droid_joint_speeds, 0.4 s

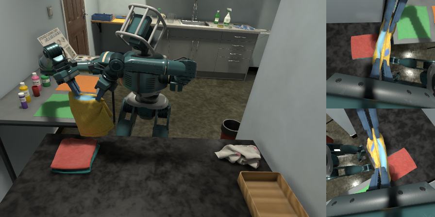R joints 91 63 -57 107 -62 99 -31, 396 -228 1046, 4 45 -89, 100 -8 0, 5. L joints 119 9 -93 85 -53 69 -21, 408 -118 1046, -4 -45 -89, -100 9 -1, 7. Torso joints 278. Base. Camera 1224 276 1540, -85 -10 -52, -16 98 8

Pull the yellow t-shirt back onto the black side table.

[0.04, 0.02, -0.03, 0.29, -0.15, -0.21, 0.65, 1.00, -0.18, 0.02, 0.10, -0.23, 0.06, 0.28, -0.64, 0.95, 0.000, 0.000, 0.000, 0.000]
